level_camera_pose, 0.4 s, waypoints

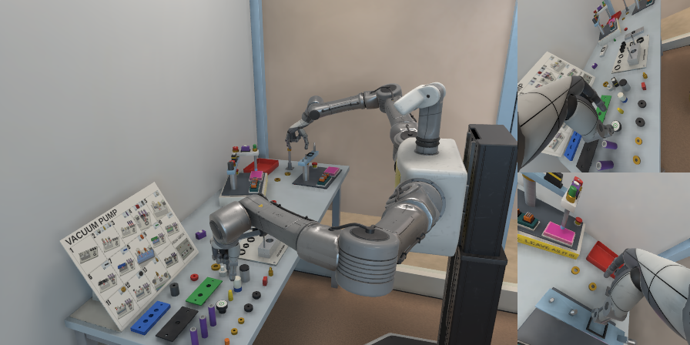R 161 635 1951, 9 100 0, -89 8 46, 46, tips 12 7 133, 16 92 134, 6 47 80, -11 43 71. L -111 651 945, -1 100 0, 31 0 -95, 18, tips 15 -27 134, 17 -75 135, 7 -47 80, -11 -44 71. Base. Camera 1583, -2 36 93, 100 5 0
R540659738509600500411508546046t500500500i500500500m500500500r500500500 L472663486499600500531500405018t500500500i500500500m500500500r500500500 B500500500

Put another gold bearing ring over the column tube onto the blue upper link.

R531677749514599494413515547029t503511489i500489489 L472663486500600500531500405018i500500501
